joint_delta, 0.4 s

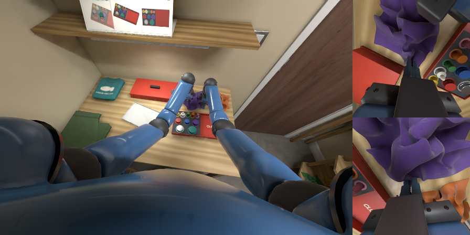R joints -9 42 50 0 -92 -73, 661 -124 14, 0 0 -100, 99 -13 0, 9. L joints -21 38 67 -5 -97 -56, 649 21 78, 16 4 -99, -96 -24 -17, 2. Torso joints 647. Base. Camera 96 9 756, 50 7 -86, 14 -99 0

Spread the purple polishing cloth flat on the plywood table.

R500501495500504495491 L500500499500501500498 B500500500
